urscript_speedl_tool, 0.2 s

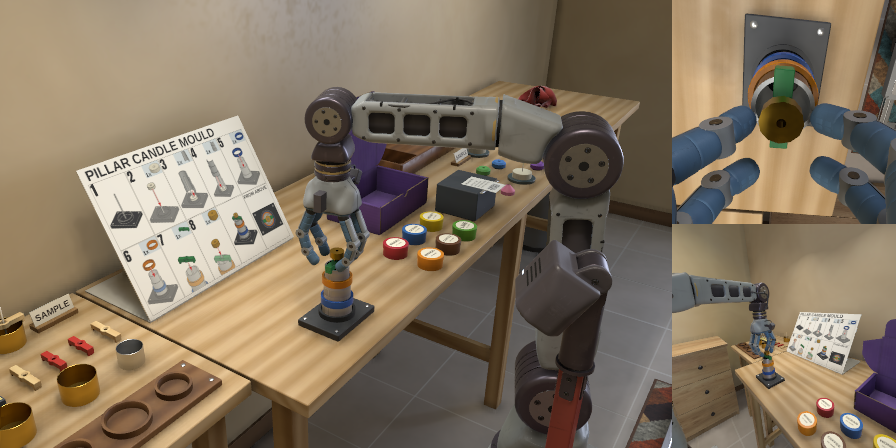R -6 553 1022, 0 100 0, 88 0 -47, 31, tips 18 -24 147, 18 24 147, -18 24 147, -18 -24 147. Base. Camera 695, 0 43 90, 100 0 0

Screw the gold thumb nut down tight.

speedl(in_tool([0.000, 0.000, 0.000, 0.00, 0.00, -0.03]), a=5)
rq_move(196)
set_thumb([0.000, 0.009, 0.000])
set_index([0.000, -0.011, -0.001])
set_middle([0.000, -0.012, -0.001])
set_ring([0.000, 0.011, -0.001])
set_base([0.000, 0.000, 0.00])
